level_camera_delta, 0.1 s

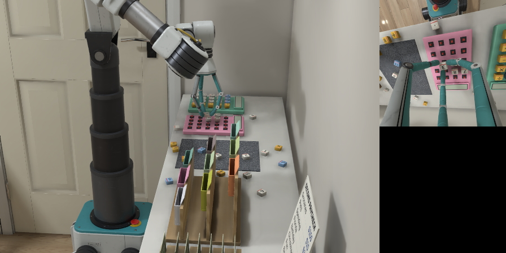R 55 788 1862, 3 99 -14, 69 8 72, 22, tips 0 -17 200, 15 9 199, -16 10 200. Base. Camera 853, 0 41 91, 100 0 0

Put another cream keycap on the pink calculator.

R477512500499512500485t500503499i498499500m503497499
